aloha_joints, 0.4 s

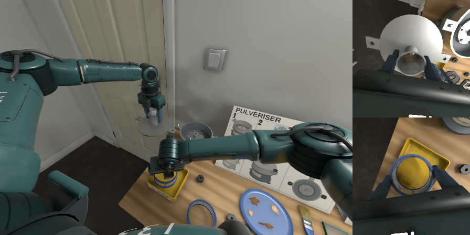R joints 87 -11 -108 92 -112 64 -103, 349 179 88, 22 24 -95, 56 -83 -7, 97. L joints 113 51 -119 89 105 -79 28, 506 309 207, 0 0 -100, -10 -99 0, 57. Torso joints 380. Base. Camera 110 33 563, 74 30 -60, 38 -92 0
[1.964, 0.884, -2.079, 1.558, 1.824, -1.376, 0.484, 0.52, 1.519, -0.184, -1.880, 1.610, -1.948, 1.111, -1.796, 0.88, 0.380, 0.000, 0.000, 0.000]

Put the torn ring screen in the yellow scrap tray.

[1.968, 0.884, -2.078, 1.560, 1.825, -1.380, 0.485, 0.43, 1.536, -0.192, -1.909, 1.616, -1.978, 1.124, -1.804, 0.79, 0.381, 0.000, 0.000, 0.000]
